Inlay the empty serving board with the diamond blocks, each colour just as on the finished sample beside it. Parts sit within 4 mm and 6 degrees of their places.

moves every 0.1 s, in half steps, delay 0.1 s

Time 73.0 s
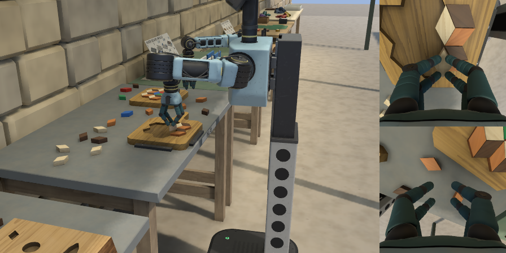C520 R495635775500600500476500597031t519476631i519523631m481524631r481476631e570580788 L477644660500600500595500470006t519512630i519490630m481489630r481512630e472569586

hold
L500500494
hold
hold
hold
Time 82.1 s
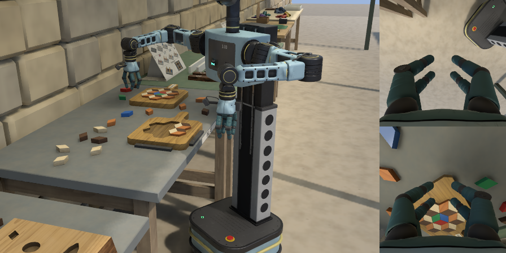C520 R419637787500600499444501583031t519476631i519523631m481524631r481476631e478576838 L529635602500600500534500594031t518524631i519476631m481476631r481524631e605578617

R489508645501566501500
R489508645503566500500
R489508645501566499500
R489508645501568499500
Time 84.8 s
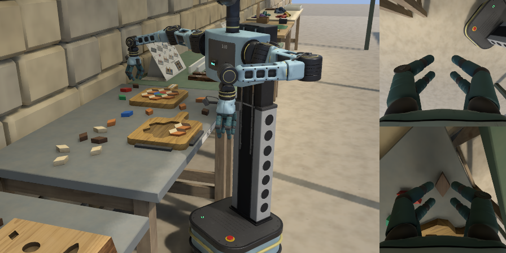C520 R411650874500600499576500565026t519478631i519521631m481521631r481479631e476579837 L529635602500600500534500594031t518524631i519476631m481476631r481524631e604578617

R501540499t500506499i500491498m500491498r500509498
R501522499t500498501i500503501m500504501r500497501
Rt500498501i500504501m500504501
hold
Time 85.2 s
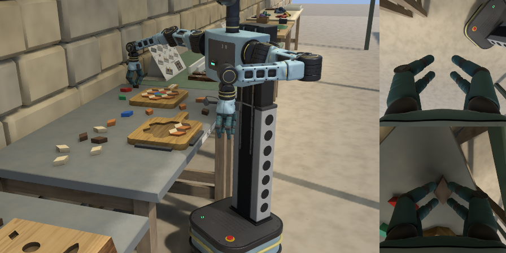C520 R411656874500600499576500565023t519479631i519519630m481519630r481481630e474580836 L529635602500600500534500594031t518524631i519476631m481476631r481524631e604578617

R503498500
hold
Rt500505500i500496500m500496500r500504500
R503500500
R503500500503500500500t500505500m500496500
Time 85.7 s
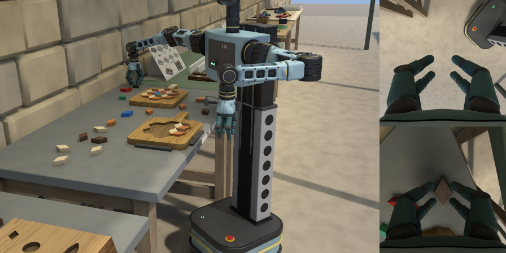C520 R411656874500600499576500565023t519481631i519520631m481520631r481480631e474580836 L529635602500600500534500594031t518524631i519476631m481476631r481524631e604578617

Rt500505500i500496500m500496500r500504500
Rt500505500i500496500m500496500r500504500
Rt500505500i500496500m500496500r500504500
Rt500501500i500499500m500499500r500501500
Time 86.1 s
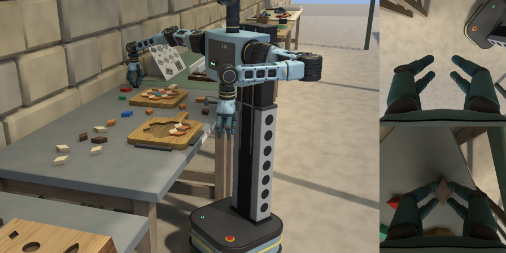C520 R411656874500600501576499565013t519486631i519516631m481516631r481484631e474580836 L529635602500600500534500594031t518524631i519476631m481476631r481524631e604578617

Rt500505498i500493497m500492497r500507497
R503500500i500492497m500491496
Rt500506497i500491497m500490496r500508497
R503498500t500505498i500494498
R503490500i500495499m500494499r500505499
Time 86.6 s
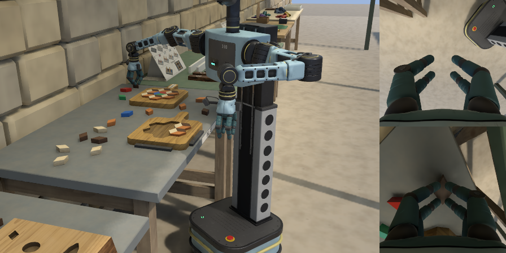C520 R411656874500600501576500565006t519489630i519512629m481512629r481488629e474580836 L529635602500600500534500594031t518524631i519476631m481476631r481524631e604578617

R501476499t500504499i500493498m500493498r500507498
R502454490t500505498i500492497m500492497r500508497
R502436473t500506498i500491496m500491496r500509496
R504430444i500490496m500490496r500510496
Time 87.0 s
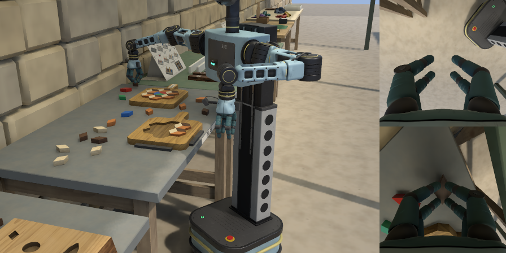C520 R411649872500600501576499565006t519490630i519511630m481511630r481488630e478578838 L529635603500600500534500594031t518524631i519476631m481476631r481524631e604578617

R506436414t499508497i500488495m500488495r500512495
R509458384499498501500i500487494m500487494r500513494e548486521
R512478364t499509496i500486494m500486494r500514494
R515492353t499510496i500485493m500485493r500515493
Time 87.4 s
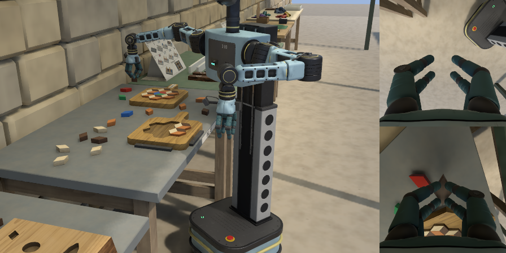C520 R412641854499600501576500565005t519490630i519511630m481511630r481489630e487574842 L529635602500600500534500594031t518524631i519476631m481476631r481524631e604578617

R519498349
R524500348
R526500348e497504500
R529500348
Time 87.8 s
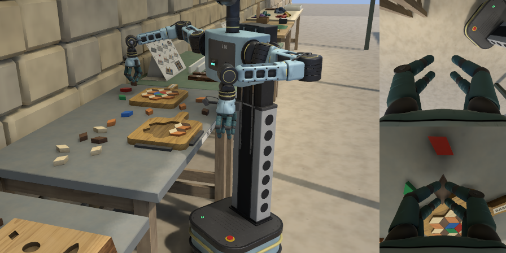C520 R415641828499600501576500565005t519490630i519511630m481511630r481489630e489573843 L529635602500600500534500594031t518524631i519476631m481476631r481524631e604578617

R532500351
R536500352497498497500
R542500352
R545502353
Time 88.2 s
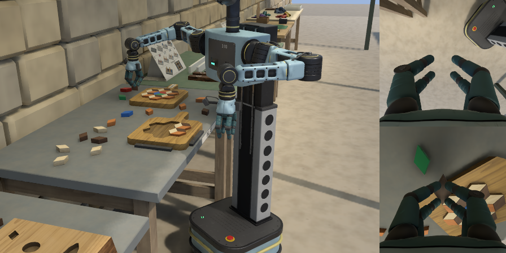C520 R420641803500600501575499566005t519490630i519511630m481511630r481489630e485573841 L529635602500600500534500594031t518524631i519476631m481476631r481524631e604578617

R549500354
R553500356
R554500357
R559500359
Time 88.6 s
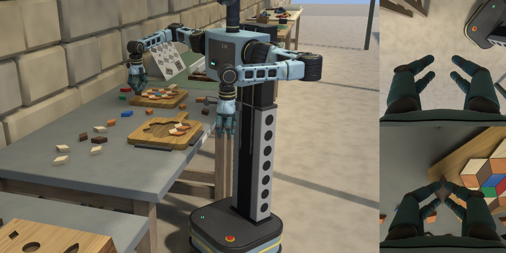C520 R428641777500600501575499566005t519490630i519511630m481511630r481489630e475576837 L529635602500600500534500594031t518524631i519476631m481476631r481524631e604578617

R560500360
R564500362
R567500364
R571500366499498499500e415532407
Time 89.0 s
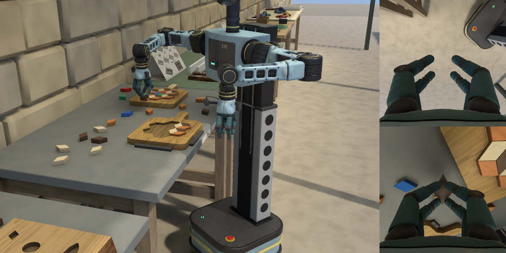C520 R439641753500600501575499566005t519490630i519511630m481511630r481489630e461581826 L529635602500600500534500594031t518524631i519476631m481476631r481524631e604578617

R574500366e418528393
R577500369
R580500372
R581500373
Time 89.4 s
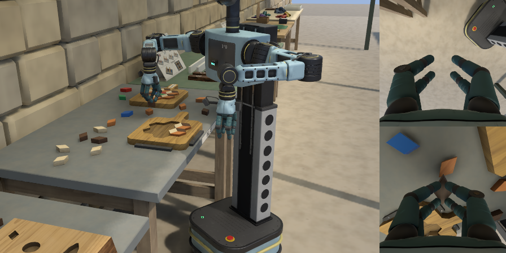C520 R451641730500600501575499567005t519490630i519511630m481511630r481489630e447586806 L529635602500600500534500594031t518524631i519476631m481476631r481524631e605578617

R584500376
R587500376
R588500380e487512353
R585504389497498500500
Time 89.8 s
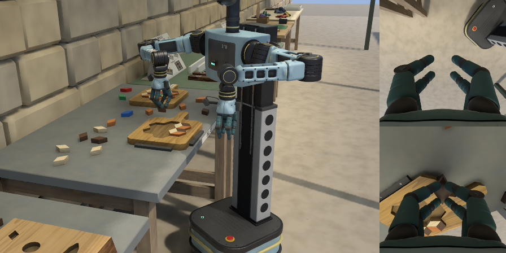C520 R466641708500600501575499567005t519490630i519511630m481511630r481489630e441590780 L529635602500600500534500594031t518524631i519476631m481476631r481524631e605578617

R577510401
R564516422
R548518443
R529514470
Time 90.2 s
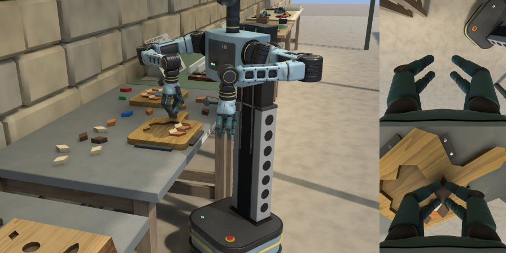C520 R478643693500600501574499567005t519490630i519511630m481511630r481489630e444592761 L529635602500600500534500594031t518524631i519476631m481476631r481524631e605578617

hold
hold
hold
hold
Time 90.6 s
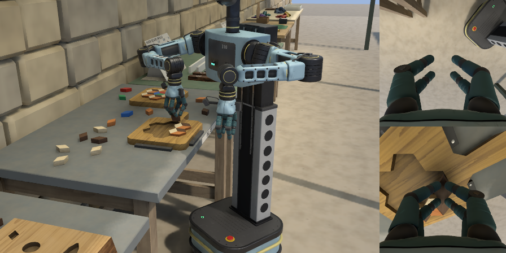C520 R479644691500600500574500567005t519490630i519511630m481511630r481489630e444593759 L529635602500600500534500594031t518524631i519476631m481476631r481524631e605578617

hold
R498500504
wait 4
R500498503500498500500
R500500503500494500500
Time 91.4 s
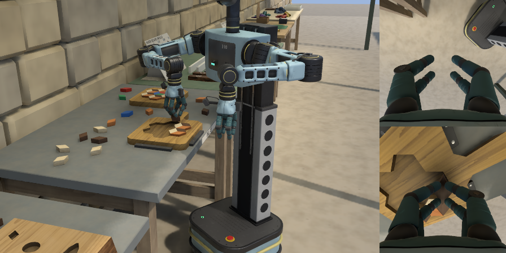C520 R479645691500600500574500567005t519490630i519511630m481511630r481489630e444593759 L529635602500600500534500594031t518524631i519476631m481476631r481524631e605578617

R500504503
R500508503500496500500
R500510503
R500512503
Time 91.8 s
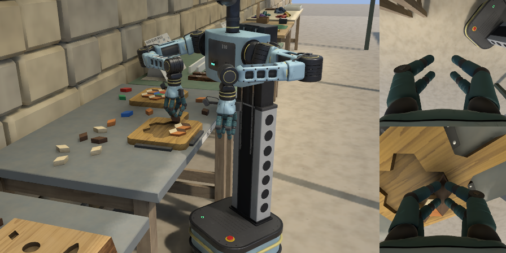C520 R479646691500600500572499569005t519490630i519511630m481511630r481489630e444593759 L529635602500600500534500594031t518524631i519476631m481476631r481524631e605578617

R501510501
R503508500
R503508500
R501508501
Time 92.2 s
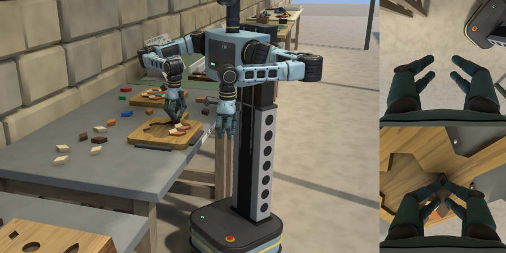C520 R479647691500600501572499570005t519490630i519511630m481511630r481489630e444594759 L529635602500600500534500594031t518524631i519476631m481476631r481524631e605578617

R500510503
R501512504
R503512506
R504512507
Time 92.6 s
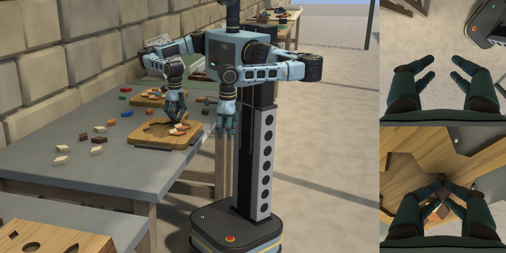C520 R479649691500600500572499570005t519490630i519511630m481511630r481489630e445595759 L529635602500600500534500594031t518524631i519476631m481476631r481524631e605578617

R503510509
hold
R503502506
hold
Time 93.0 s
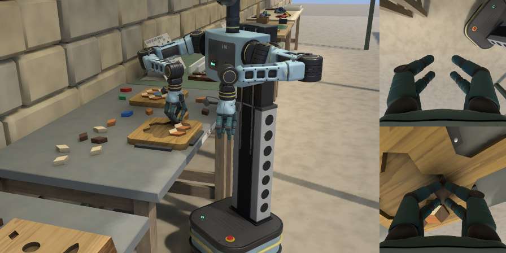C520 R479651691500600500572500570005t519490630i519511630m481511630r481489630e445595760 L529635602500600500534500594031t518524631i519476631m481476631r481524631e605578617

R503500506500500500500
hold
Rt499509495i500486493
R503502506t499502498i500494497m500494497r500507497
Rt499493500i500505500m500505500r500495500
Rt500489501i500510501m500511501r500490501
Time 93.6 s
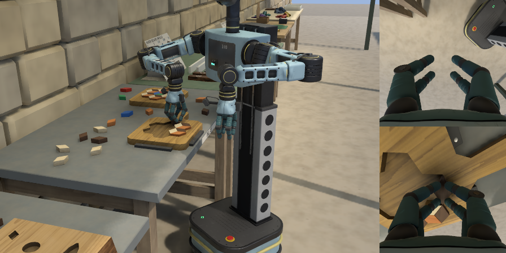C520 R480651691500600500572500570006t519489630i519511630m481511630r481488630e445596760 L529635602500600500534500594031t518524631i519476631m481476631r481524631e605578617

R503496506t500488502i500512502m500512502r500489502
R500484503t500494501i500508501r500490501
R497466503500496500500m500503501r500496501
R490446504500486500500m500501500r500499500
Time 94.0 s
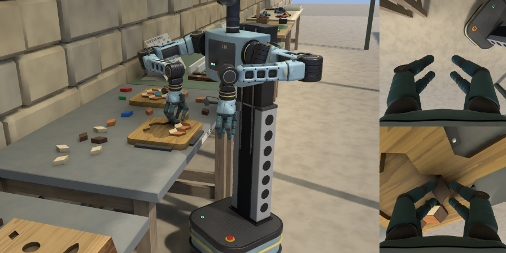C520 R480650692500600500572500570027t519478631i519521631m481521631r481477631e444595760 L529635602500600500534500594031t518524631i519476631m481476631r481524631e605578617

R472440508500472500500r500501500
R436456514500450500500
R408478519500434500500
R389494523500424500500
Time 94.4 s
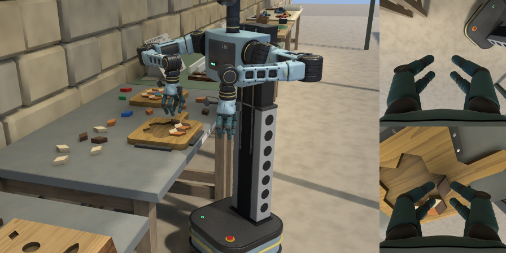C520 R473641693500600500556500583028t519478631i519522631m481522631r481478631e442590765 L530635602500600500534500594031t518524631i519476631m481476631r481524631e605578617

R383498525500420500500
R383498525499418501500
R385498524499418501500
R385498524499418501500
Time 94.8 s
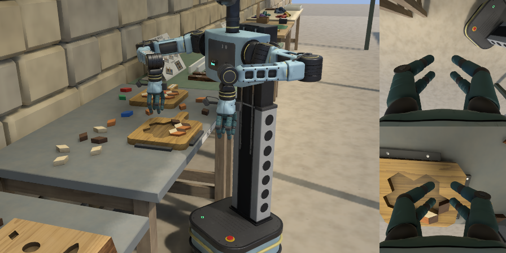C520 R453641697501600500512500599028t518478631i519522631m481522631r481478631e441588773 L529635602500600500534500594031t518524631i519476631m481476631r481524631e605578617

R385500524499418501500
R383500525499420501500
R383502525500420503500
R385510524500418503500
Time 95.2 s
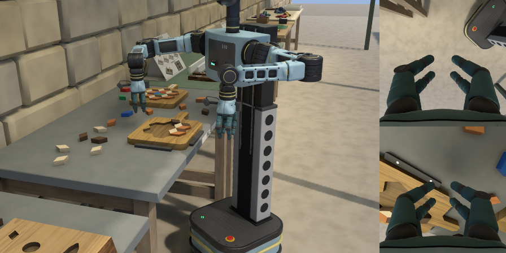C520 R432641701501600500464500593028t518478631i519522631m481522631r481478631e441586777 L529635602500600500534500594031t518524631i519476631m481476631r481524631e605578617

R386522523500418503500
R389538523499418501500
R399548522499424501500
R423554518500434503500
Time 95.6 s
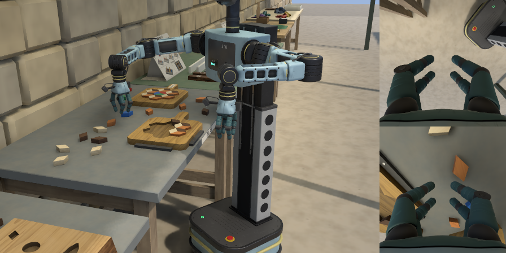C520 R412645704501600500424501565028t519478631i519522631m481522631r481478631e441587775 L529635602500600500534500594031t518524631i519476631m481476631r481524631e605578617

R450552512500450503500
R476544506500468503500
R491532503
R501520501
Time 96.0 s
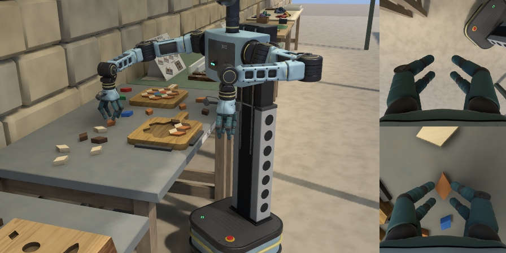C520 R403654706501600500409500541028t518478631i519522631m481522631r481478631e441590772 L529635602500600500534500594031t518524631i519476631m481476631r481524631e605578617

hold
hold
hold
Rt500503500i500497500m500497500r500504500
R499500501500502500500t500505500i500496500m500495500r500505500
